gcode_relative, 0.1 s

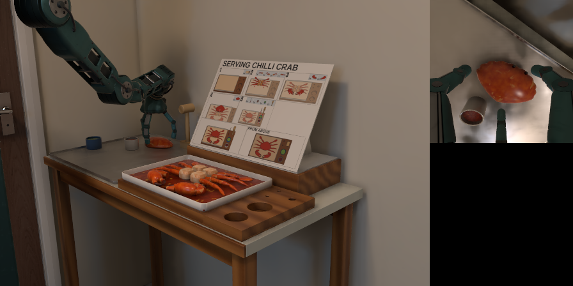R 489 344 39, 0 -1 -100, 24 -97 1, 120, tips 0 -69 153, 59 34 153, -59 34 153. Base. Camera -120 -1235 434, 47 85 -25, 87 -49 -2

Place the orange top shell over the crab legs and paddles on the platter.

G91 G1 X0.3 Y-0.3 Z-5.7 A0.0 B0.0 C0.0 S120.0
